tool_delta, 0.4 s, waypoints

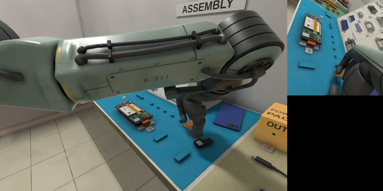R 115 260 333, 7 100 2, -10 -1 99, 16, tips 22 32 129, 23 81 131, 8 52 89, -14 48 80. Camera 301, -2 43 90, 100 4 0

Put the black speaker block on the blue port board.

R475475511499499478500t500499500i500500500m500500499r500500500
